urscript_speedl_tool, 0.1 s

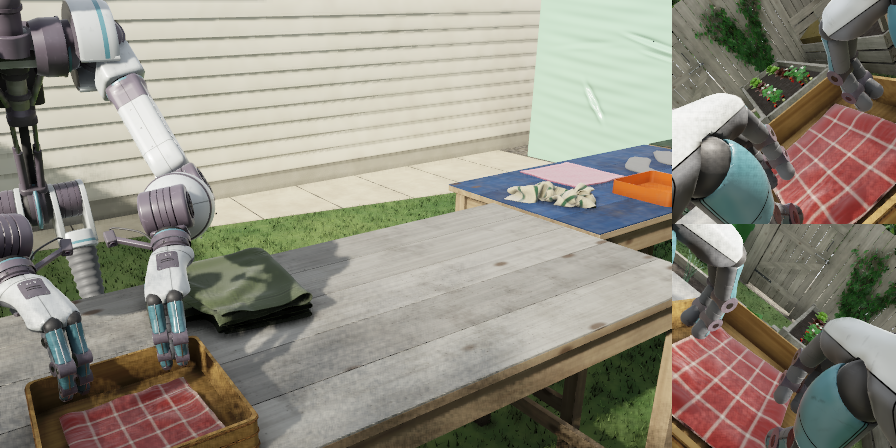R -399 501 753, 18 96 -20, 67 -27 -70, 27, tips 21 35 153, 30 81 154, 6 82 154. L -272 503 832, 8 97 -25, -29 26 92, 27, tips 22 -34 153, 30 -81 155, 6 -82 154. Base. Camera 1383, -1 33 94, 100 2 0

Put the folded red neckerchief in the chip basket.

speedl(in_tool([0.009, -0.026, -0.076, 0.00, 0.00, 0.00]), a=5) # right
rq_move(198) # right
set_thumb([0.000, 0.000, 0.000]) # right
set_index([0.000, 0.000, 0.000]) # right
set_middle([0.000, 0.000, 0.000]) # right
speedl(in_tool([0.014, 0.026, -0.073, 0.00, 0.00, 0.00]), a=5) # left
rq_move(198) # left
set_thumb([0.000, 0.000, 0.000]) # left
set_index([0.000, 0.000, 0.000]) # left
set_middle([0.000, 0.000, 0.000]) # left
set_base([0.000, 0.000, 0.00])
